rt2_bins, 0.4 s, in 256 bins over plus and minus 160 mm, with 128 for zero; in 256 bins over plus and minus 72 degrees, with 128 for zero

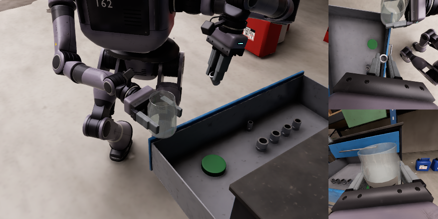R 508 253 211, 51 86 -8, 86 -51 0, 81. L 401 363 305, 15 -18 -97, -75 -66 1, 21. Camera 1099 378 742, -75 -17 -64, -22 98 0

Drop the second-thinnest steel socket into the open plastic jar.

0 128 128 128 128 128 128 60 162 75 151 124 117 170 255
